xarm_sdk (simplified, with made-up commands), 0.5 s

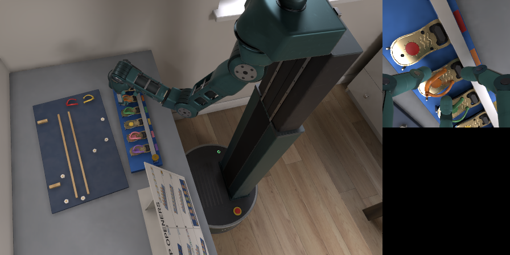R 422 -289 59, -19 -2 -98, -57 81 9, 47, tips 0 -32 153, 28 16 152, -28 16 153. Base. Camera 419 488 1135, -19 -46 -87, -97 24 9
arm.set_servo_cartesian([421.5, -288.8, 59.5, 174.5, -9.3, -143.9])
arm.set_gripper_position(273)
arm.move_thumb(0.0, -32.4, 152.8)
arm.move_index(27.6, 15.9, 152.2)
arm.move_middle(-27.6, 15.9, 152.5)
base.move(0.0, 0.0, 0.0)

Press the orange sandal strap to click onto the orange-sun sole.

arm.set_servo_cartesian([435.4, -285.8, 70.2, 174.6, -9.2, -145.7])
arm.set_gripper_position(67)
arm.move_thumb(0.0, -10.9, 152.9)
arm.move_index(12.3, 6.9, 152.4)
arm.move_middle(-10.9, 6.6, 152.8)
